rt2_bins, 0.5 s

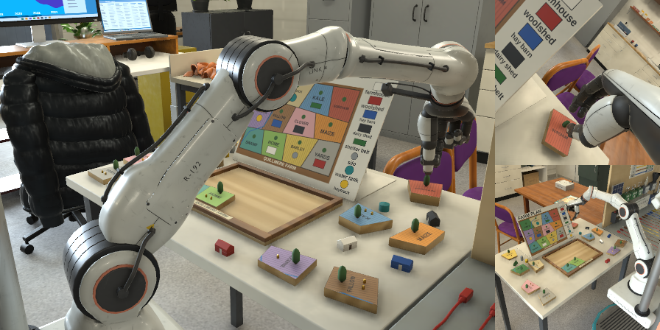R 835 -44 886, 8 3 -100, 90 43 9, 22, tips 21 45 176, 34 88 178, 9 88 178, -14 57 94, -30 56 84. Base. Camera -162 -589 1284, 59 72 -35, 77 -64 -1

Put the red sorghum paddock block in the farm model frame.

0 128 128 98 126 128 128 213 128 128 128 128 128 128 128 128 128 128 128 128 128 128 128 128 128 128
